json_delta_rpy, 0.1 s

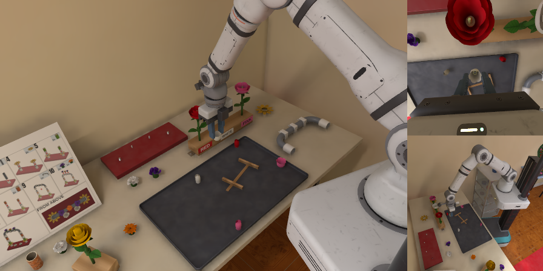R 598 188 860, 1 0 -100, 34 -94 0, 30. Base. Camera -202 500 1553, 73 -24 -63, -36 -93 -6

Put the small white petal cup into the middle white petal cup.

{"arm": {"position": {"x": 11.9, "y": -5.9, "z": 17.7}}}
